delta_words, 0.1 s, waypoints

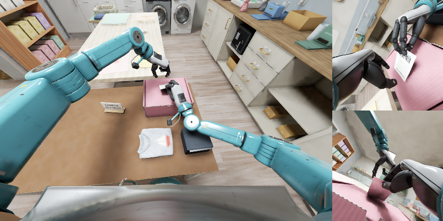R 10 398 429, -43 38 82, -4 -91 41, 0, tips 15 43 123, 21 53 126, 4 55 125. L -25 378 504, -1 98 21, -100 1 -10, 24, tips 15 -19 125, 15 -74 126, 6 -44 74. Base. Head 0 54. Camera 1364, 0 81 58, 100 0 0

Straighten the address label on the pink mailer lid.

R down 5 near 3 tipnear 1t502510496i499491496m500497499 L right 0 tipaway 0 close 1t500500500i500500500m500500500 B500501500 E499499
